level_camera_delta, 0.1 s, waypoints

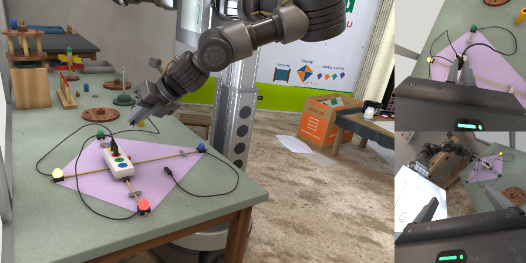R -233 2 1252, 43 41 -80, -87 41 -27, 110. L -144 295 732, -66 70 26, 68 42 60, 12. Camera 431, 3 40 92, 100 -8 0

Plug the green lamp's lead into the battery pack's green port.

R500499500 L490510480525476512488
